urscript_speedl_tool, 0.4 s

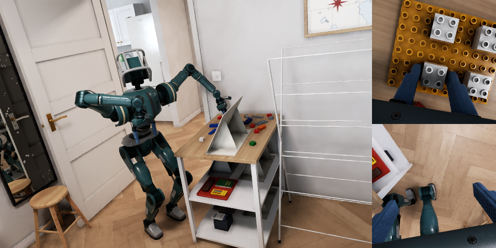R -316 533 1421, 0 100 0, -72 0 -69, 110. L 224 745 2185, 28 95 -11, -38 1 -92, 39. Base. Camera 1531, -6 33 94, 99 17 0

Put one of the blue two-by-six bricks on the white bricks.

speedl(in_tool([0.000, 0.000, 0.000, 0.00, 0.00, 0.00]), a=5) # right
rq_move(0) # right
speedl(in_tool([0.008, -0.002, -0.026, 0.00, 0.00, 0.00]), a=5) # left
rq_move(150) # left
set_base([0.000, 0.000, 0.000])
